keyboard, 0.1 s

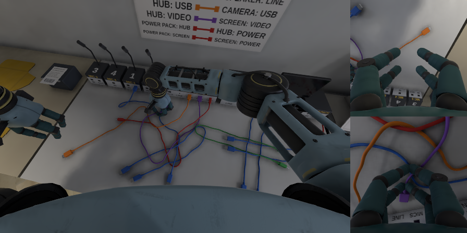R -62 552 344, 0 100 0, -88 0 48, 0, tips 19 -3 131, 19 7 132, -19 0 129, -19 -13 130. L -367 378 170, 0 100 1, -100 0 0, 27, tips 18 22 131, 19 -21 131, -19 -22 131, -19 22 131. Base. Head 0 60. Camera 568, 0 87 50, 100 0 0

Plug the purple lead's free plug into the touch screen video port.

R> z19 thumb 0 -12 2 index 0 15 4 middle 0 15 3 ring 0 -12 3
